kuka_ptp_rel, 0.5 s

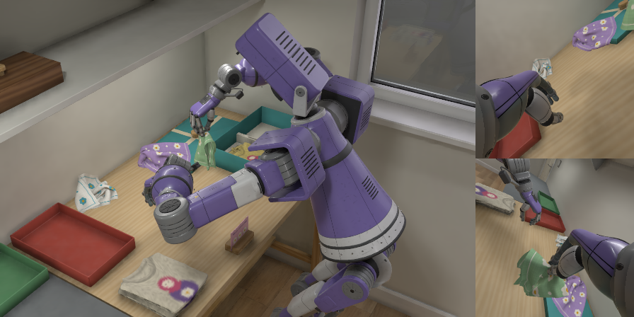R joints 120 50 -93 107 95 -48 -5, 518 -78 232, 4 6 -100, 49 87 7, 0, tips 15 35 125, 21 49 125, 6 49 127, -13 47 122. L joints 91 63 -81 121 42 -62 58, 496 196 110, 1 0 -100, -98 17 0, 26, tips 15 -26 124, 21 -68 125, 4 -67 125, -13 -68 122. Torso joints 425. Base. Camera -515 1331 1281, 44 -70 -55, -85 -53 0

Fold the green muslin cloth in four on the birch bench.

R: PTP_REL {A1 0.71, A2 17.65, A3 0.96, A4 11.66, A5 -10.12, A6 -0.80, A7 15.17}
L: GRIP(26.6)
